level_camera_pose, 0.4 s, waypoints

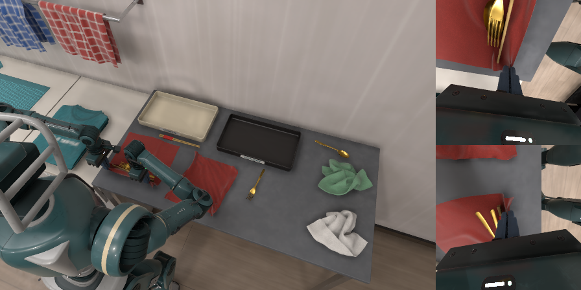R -330 1082 553, -1 100 -7, -34 -7 -94, 2. L -514 1080 620, -3 100 -8, -33 -8 -94, 2. Base. Camera 1122, -2 83 56, 100 3 0
R418771388499600493466493406002 L372770405497600492467492406002 B500500500

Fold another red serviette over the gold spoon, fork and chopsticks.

R419767392496599487466486407001 L373766408495599486467485407000
